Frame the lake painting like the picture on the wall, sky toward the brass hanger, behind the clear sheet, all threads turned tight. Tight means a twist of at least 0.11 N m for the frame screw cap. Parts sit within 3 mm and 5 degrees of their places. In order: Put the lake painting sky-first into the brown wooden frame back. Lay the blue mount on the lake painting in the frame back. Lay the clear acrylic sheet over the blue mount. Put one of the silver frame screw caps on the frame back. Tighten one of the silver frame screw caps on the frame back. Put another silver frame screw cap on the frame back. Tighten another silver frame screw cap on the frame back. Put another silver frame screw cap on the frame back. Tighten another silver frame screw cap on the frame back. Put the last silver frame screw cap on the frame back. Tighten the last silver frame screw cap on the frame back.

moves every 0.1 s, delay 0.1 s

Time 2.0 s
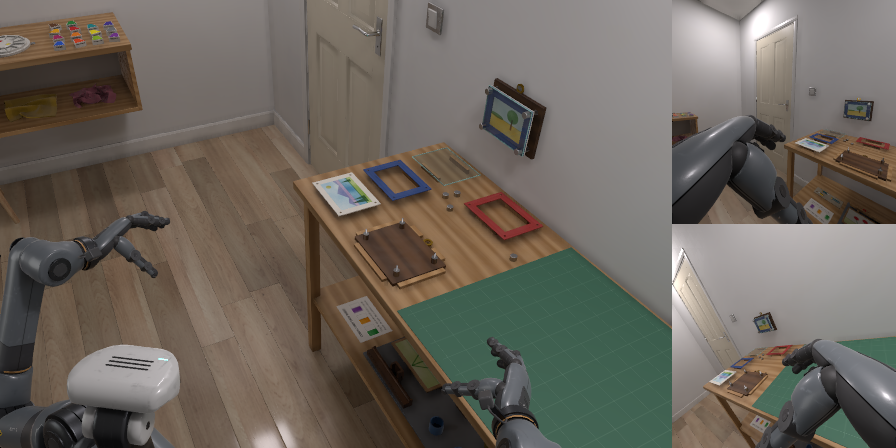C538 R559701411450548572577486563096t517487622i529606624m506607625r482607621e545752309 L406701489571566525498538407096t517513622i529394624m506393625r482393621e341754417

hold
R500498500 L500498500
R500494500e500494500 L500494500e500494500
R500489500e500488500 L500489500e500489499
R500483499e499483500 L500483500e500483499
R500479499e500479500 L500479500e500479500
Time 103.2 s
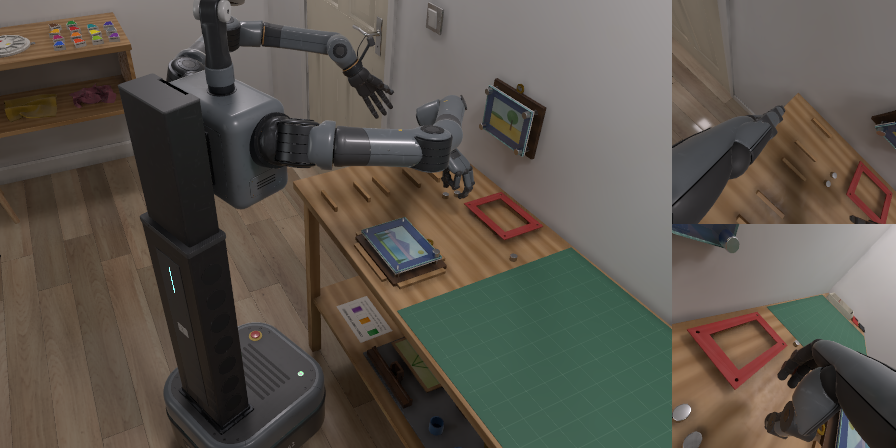C538 R587740605500600500568500427045t517516624i526578624m506578625r487540567e552670539 L539708666555549433477431431026t558397574i533360601m506347601r478356597e417659684

R511507535501484500500
R512515534501487500500
R510522528501492500500
R507526520501496499500
R504524512
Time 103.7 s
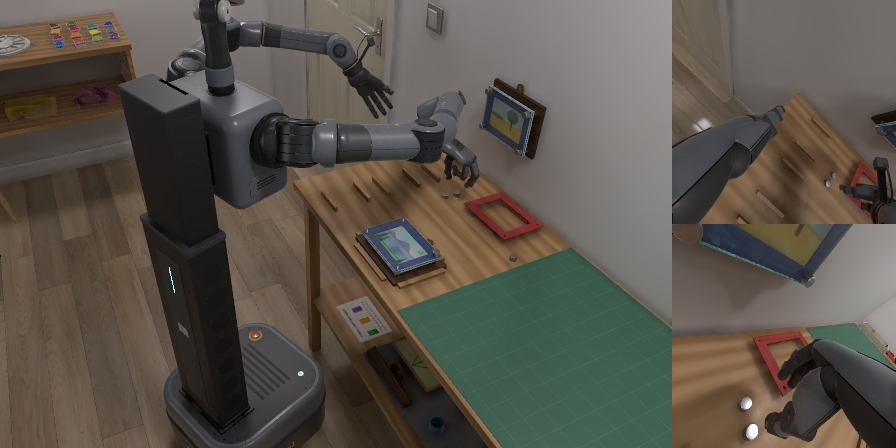C538 R593745623500600501585500447045t517516624i526578624m506578625r487540567e550673553 L539708666555549433477431431026t558397574i533360601m506347601r478356597e417659684

R502518507
R501509504
hold
hold
hold
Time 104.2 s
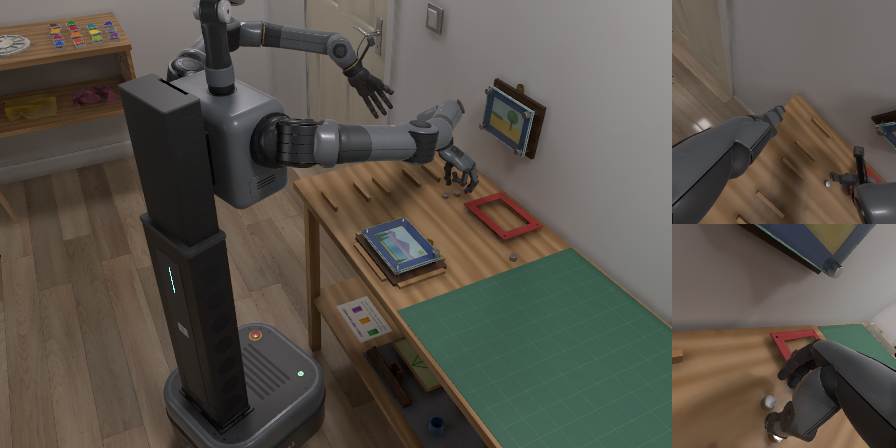C538 R595753628501600501586500448045t517516624i526578624m506578625r487540567e548677558 L539708666555549433477431431026t558397574i533360601m506347601r478356597e417659684

hold
hold
R500500499
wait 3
R500504502t500505500i500496500m500495500
R499509503
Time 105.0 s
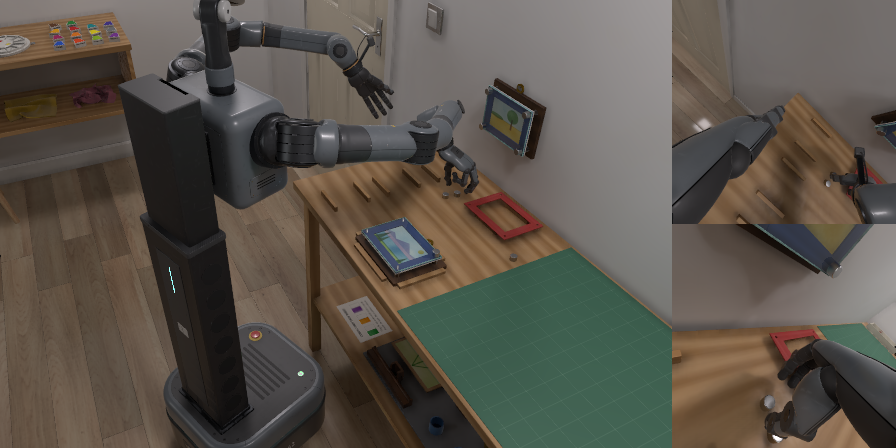C538 R595753627501600501585500448045t517516624i526578624m506577625r487540567e548677558 L539708666555549433477431431026t558397574i533360601m506347601r478356597e418659684

R499512502t500505500i500496500m500495500
R499512501t500505500i500496500m500495500
R500510500t500504500i500496500m500495500
R500507500t500505500i500496500m500495500
Rt500505500i500496500m500495500
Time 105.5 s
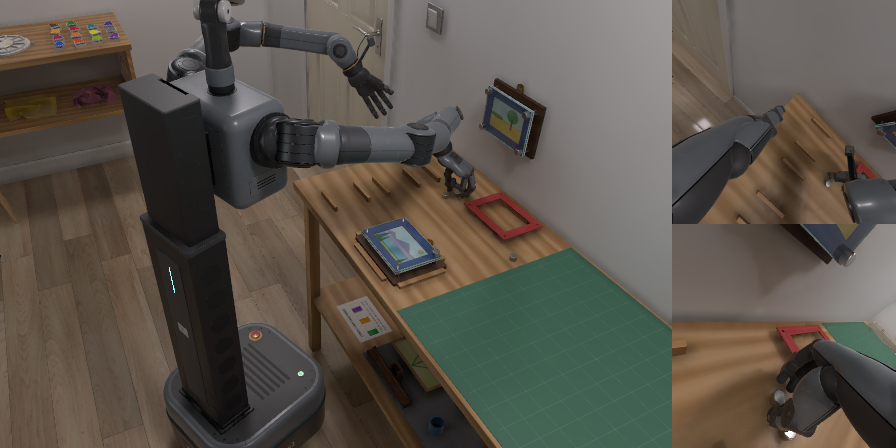C538 R595758628501600501585500448030t517523624i526571624m506569625r487540567e547680560 L539708666555549433477431431026t558397574i533360601m506347601r478356597e417659684

R499501500t500505500i500496500m500495500
Rt500505500i500496500m500495500
Rt500505500i500496500m500495500
Rt500505500i500496500m500495500
R500500500t500505500i500496500m500495500
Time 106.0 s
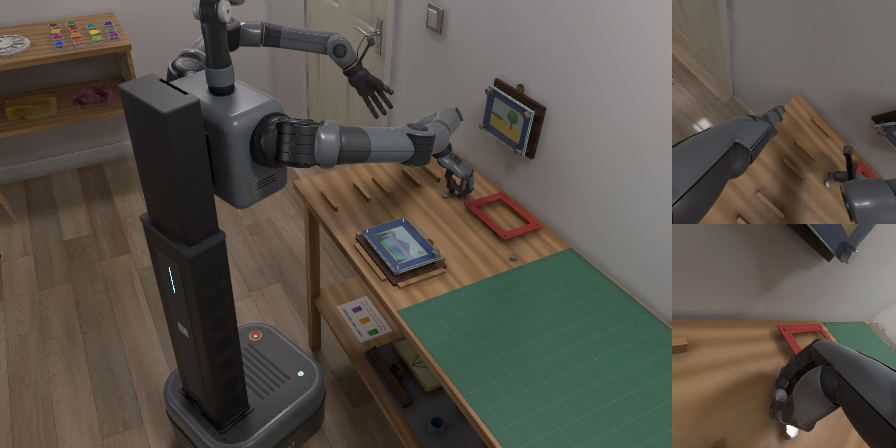C538 R595759628501600501585500448016t517531624i525565624m506562625r487540567e547681560 L539708666555549433477431431026t558397574i533360601m506347601r478356597e417659684

Rt500501499i500496500m500499499
Rt500503499i500501500m500499499
Rt500509497i500498499m500496498r500500499
Rt501515496i500496499m500494498r500500497
Rt501512497i500495499
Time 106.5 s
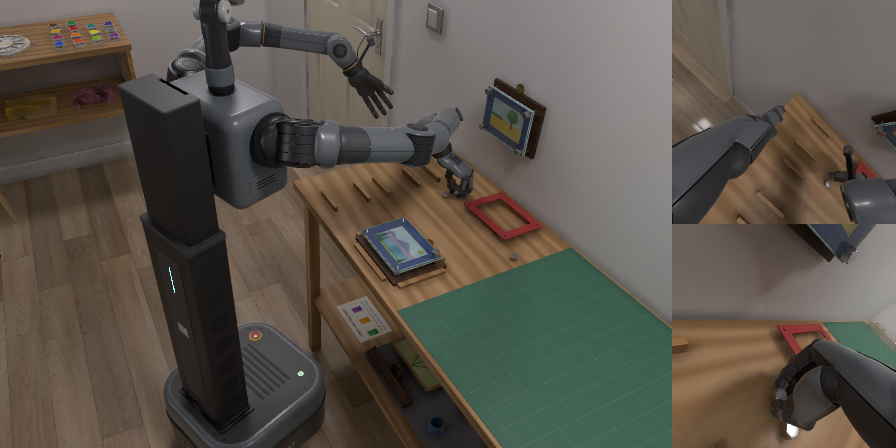C538 R595759628501600501585500448013t517533624i525564624m506560624r487540566e547681560 L539708666555549433477431431026t558397574i533360601m506347601r478356597e417659684

Rt501511497m500494498r500500497
R500499499i500494498r500500497
R498493498r500500497
R496486496r500500497
R493477493
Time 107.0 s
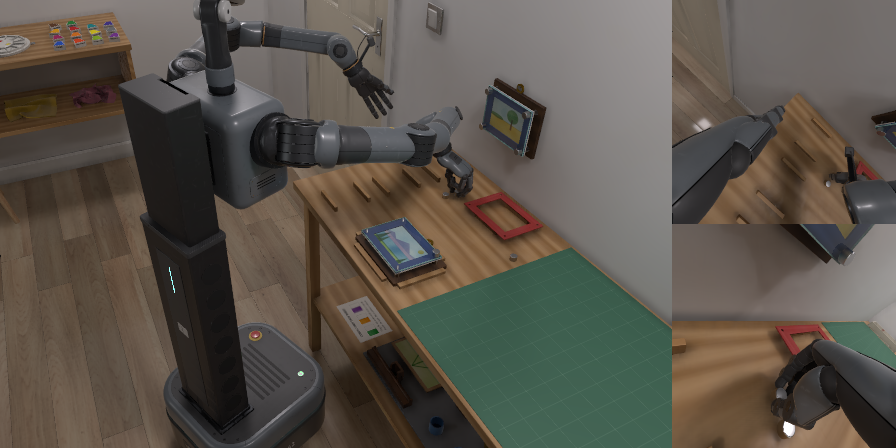C538 R594757628501600501586500448011t517534623i525564624m506559625r487540561e547680560 L539708666555549433477431431026t558397574i533360601m506347601r478356597e417659684

R491472491500499501500r500501497
R487472488500494501500t501512496
R484476485499489500500t502513496i499493498m500493497r500501498
R484485483499485500500t502514496r500501499
R485494484500483500500t502515495i499492497m500492496r500501499
